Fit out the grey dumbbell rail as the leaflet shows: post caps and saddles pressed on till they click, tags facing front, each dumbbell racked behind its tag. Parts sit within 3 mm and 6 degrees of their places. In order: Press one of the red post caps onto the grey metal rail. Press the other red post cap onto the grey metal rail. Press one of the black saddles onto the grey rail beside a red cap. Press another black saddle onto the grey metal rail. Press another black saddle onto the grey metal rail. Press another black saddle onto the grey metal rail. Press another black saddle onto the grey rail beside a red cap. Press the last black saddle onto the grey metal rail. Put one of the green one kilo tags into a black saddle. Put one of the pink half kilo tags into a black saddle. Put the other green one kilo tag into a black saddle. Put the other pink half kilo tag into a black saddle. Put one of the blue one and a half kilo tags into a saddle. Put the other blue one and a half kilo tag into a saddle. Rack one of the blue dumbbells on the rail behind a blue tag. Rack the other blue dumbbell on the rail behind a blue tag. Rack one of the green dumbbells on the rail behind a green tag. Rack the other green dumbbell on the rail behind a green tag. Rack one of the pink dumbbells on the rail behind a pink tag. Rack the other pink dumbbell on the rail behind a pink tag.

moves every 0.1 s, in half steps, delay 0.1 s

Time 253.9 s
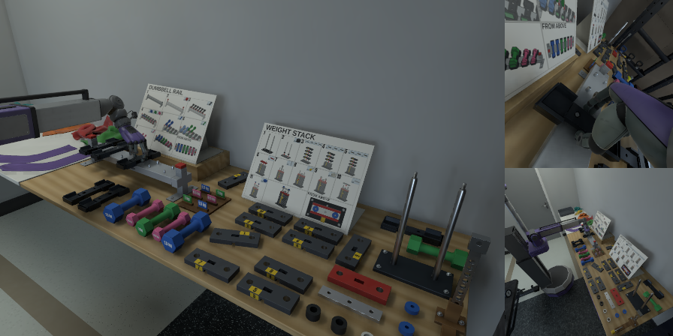C525 R385636563500600498584499445044t515517622i524575623m507577624r492529567l482531559e351584553

R479454478i500502500r500501503
R461456462r500501503l500501502
R446468446501498502500r500501503l500501505
R429484429l500501502
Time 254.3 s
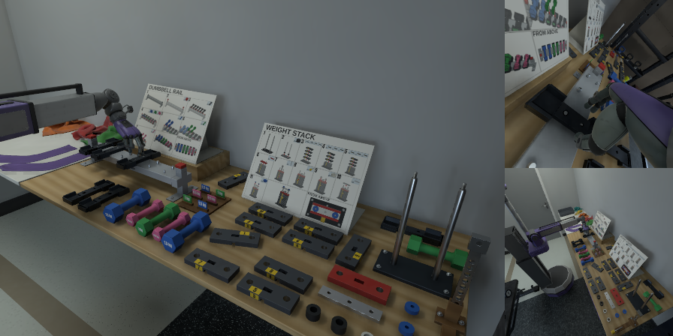C525 R381629559500600498584499445049t515516622i524579623m506580623r492530574l482532566e347578548

R415496415502498499500l500500502
R407512408r500500501l500500501
R404528408l501500502
R413550416
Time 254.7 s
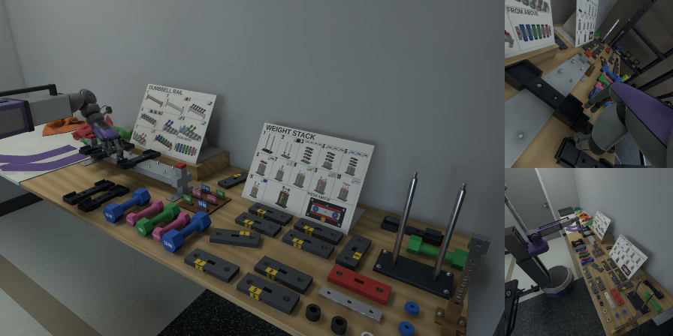C525 R365628544501600500584499447049t515515622i524579623m506580623r491531577l482532569e332577531

R424568425501500502500
R443576443l500500501
R459574459
R479558478498500501500
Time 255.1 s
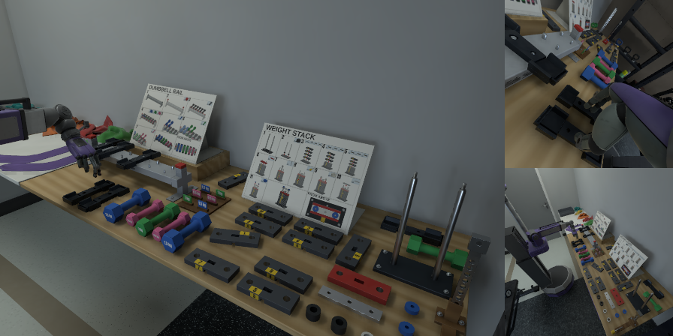C525 R349640529501600501585500447049t515515622i524579623m506580623r492531578l482532570e318587516

R491538489
R499518496
hold
hold
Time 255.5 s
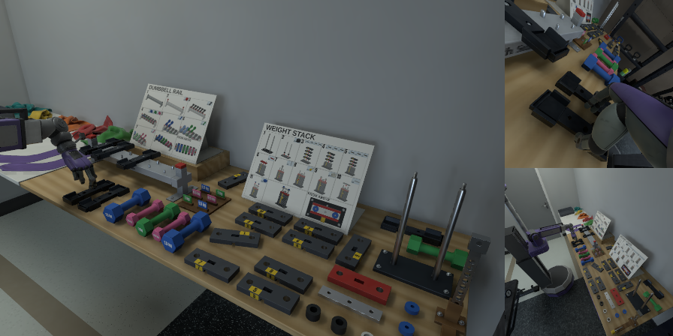C525 R346649526501600500585500447049t515515622i524579623m506580623r491531578l482532570e316594513

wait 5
R502500499
hold
R500500500
R500500500
hold
hold
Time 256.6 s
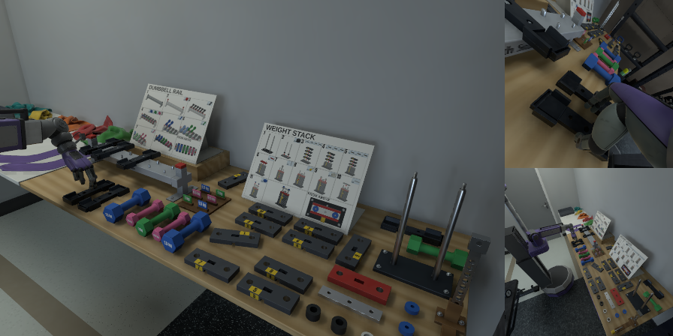C525 R346650526500600500585500447049t515515622i524579623m506580623r491531578l482532570e316594514

hold
R502506499
R500512500501498502500
R500520500
R502524499
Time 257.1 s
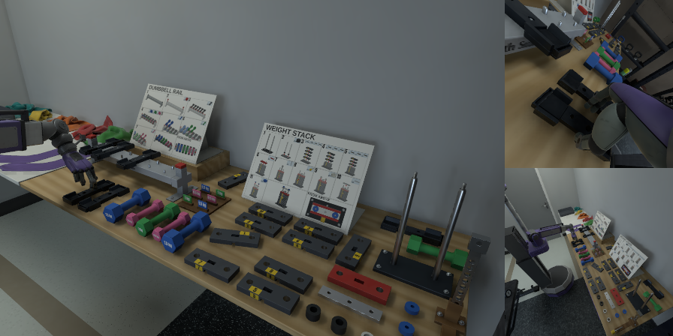C525 R346652526500600500585500447049t515515622i524579623m506580623r492531578l482532570e316595514

R502524499
R502518499
hold
hold
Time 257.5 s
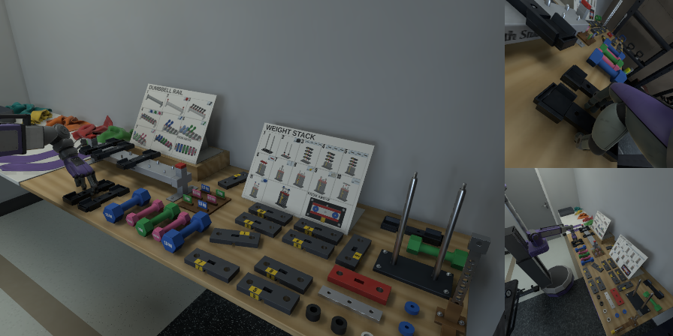C525 R346656526500600500585500447049t515515622i524579623m506580623r491531578l482532570e316599514

hold
R502500499t500503500i500497500m500497500
Rt500507500i500494500m500494500
Rt500510500i500491500m500491500
Rt500509500i500489500m500489500
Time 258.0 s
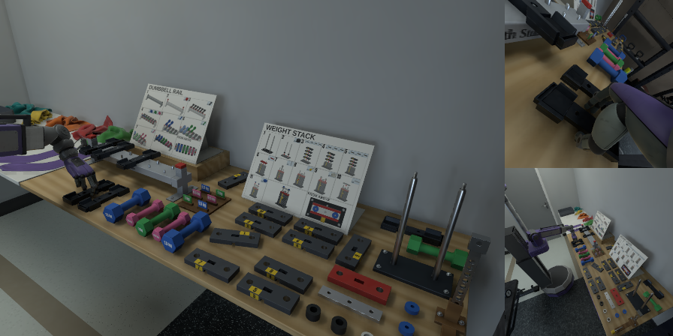C525 R346656526500600500585500447044t515518622i524576623m506577623r491531578l482532570e316600514

Rt500508500i500493500m500489500
Rt500499500i500497500m500501500
R499500498t501508498i499495499m500499499r500500498l501500499
Rt502518494i499490498m500494497r500499496l501499496
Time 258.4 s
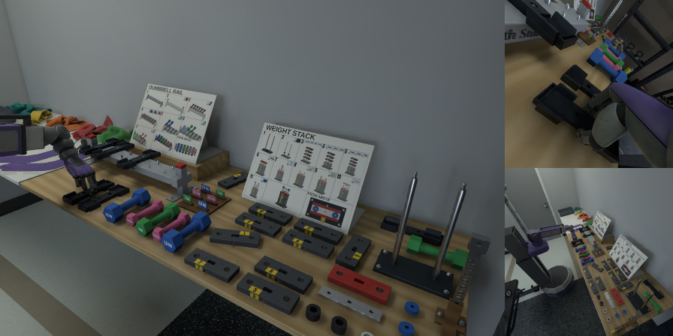C525 R346656526500600500585500447031t515523623i524569623m506569623r491531578l482532570e316600514

Rt503524491i498487497m500489496l502499496
Rr500499496l502499496
Rt502524492i498485497m499488496r500499496l502499496
R502494499r500499496l501499496
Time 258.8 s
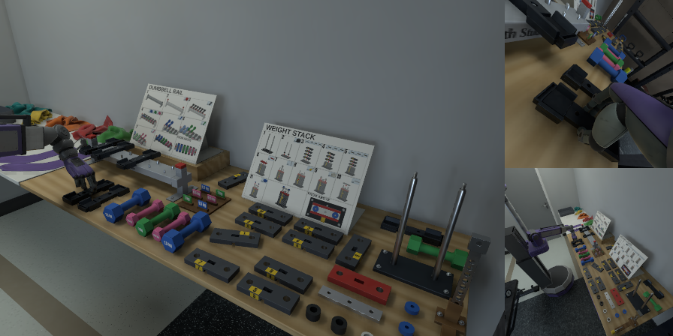C525 R346657526500600500585500447029t515525621i524569623m507569622r492530575l483531566e316600514

R503484500500498500500r500499496l501499496
R504466502500492500500t503524492r500499496l501499496
R505446506500482500500
R507426515500470500500r500499496l500500498
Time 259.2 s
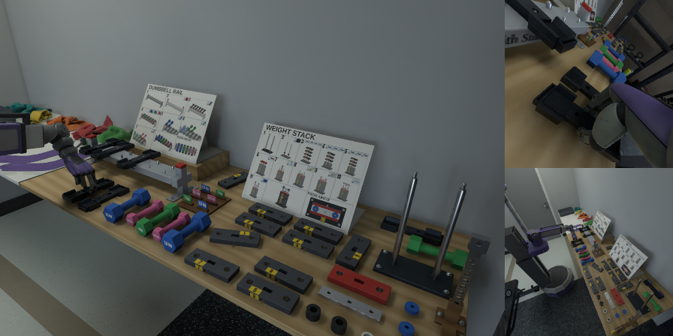C525 R346654527500600500586500449029t514525622i524568623m506569622r492529571l484530561e316597513

R511412522500458500500
R513408528500446500500r500499496l500501499
R515414531502438499500
R517430533502434499500
